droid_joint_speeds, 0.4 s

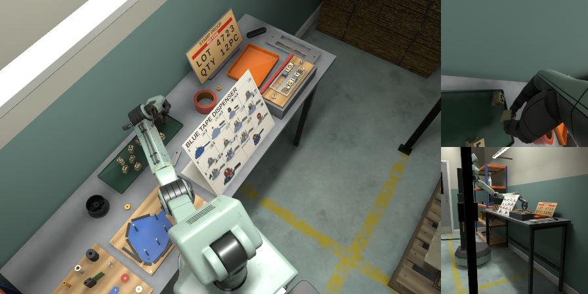R joints 16 47 52 -31 -66 17, 795 -306 909, -16 -30 -94, 82 -57 5, 6, tips 20 38 149, 21 73 150, 8 53 83, -13 48 73. Torso joints 651. Base. Camera -93 104 2296, 39 -31 -87, -65 -76 -2

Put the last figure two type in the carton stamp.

[-0.26, -0.36, 0.77, 0.00, -0.42, -0.11, 1.00, 0.000, 0.000, 0.000, 0.000, 0.000, 0.000, 0.000, 0.000, -0.010, 0.000, 0.003, -0.008, 0.000, 0.000, 0.000, 0.000]
